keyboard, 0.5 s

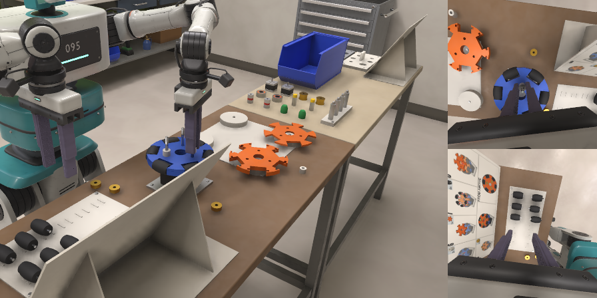R -307 468 750, 0 100 0, -84 0 55, 55. L -49 525 964, 0 100 0, -31 0 -95, 18. Base. Camera 1520, 3 48 88, 100 -6 0

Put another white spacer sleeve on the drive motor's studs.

L> f14 z14
